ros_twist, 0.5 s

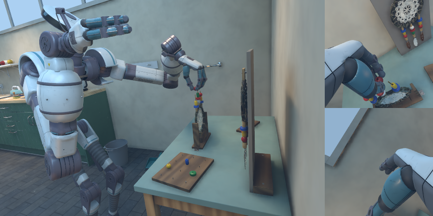R 740 -226 596, 73 68 3, 68 -72 -9, 119, tips 21 -14 152, 30 130 154, 6 130 155. L 696 266 323, 0 1 -100, -99 -16 0, 10, tips 21 -42 153, 34 -71 154, 8 -73 154. Base. Camera 1161 -660 501, -58 77 -25, 81 57 -13

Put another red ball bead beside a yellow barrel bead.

right_twist: {linear: {x: 0.000, y: 0.000, z: 0.000}, angular: {x: 0.00, y: 0.00, z: 0.00}}
right_gripper: {position: 0.119}
right_thumb: {thumb_x: 0.000, thumb_y: 0.000, thumb_z: 0.000}
right_index: {index_x: 0.000, index_y: 0.000, index_z: 0.000}
right_middle: {middle_x: 0.000, middle_y: 0.000, middle_z: 0.000}
left_twist: {linear: {x: 0.000, y: -0.016, z: -0.014}, angular: {x: 0.00, y: 0.00, z: 0.00}}
left_gripper: {position: 0.000}
left_thumb: {thumb_x: 0.000, thumb_y: 0.000, thumb_z: 0.000}
left_index: {index_x: 0.000, index_y: 0.000, index_z: 0.000}
left_middle: {middle_x: 0.000, middle_y: 0.000, middle_z: 0.000}
cmd_vel: {linear: {x: 0.000, y: 0.000}, angular: {z: 0.000}}
